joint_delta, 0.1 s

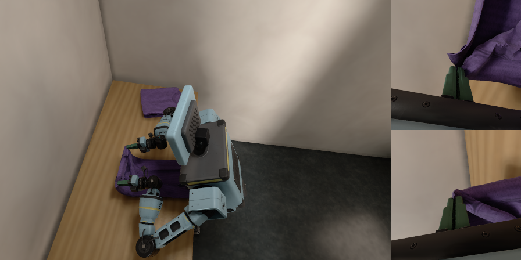R joints 79 40 -67 137 -4 -88 -19, 523 -128 181, 94 10 -33, -32 -3 -95, 2. L joints 88 36 -78 134 -2 -95 -11, 525 110 175, 94 -4 -35, -35 2 -94, 3. Torso joints 383. Base. Camera 281 617 1436, -11 -60 -80, -99 -3 16

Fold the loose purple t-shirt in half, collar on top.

R427482549488481517458498 L414487559488468517447497 T523
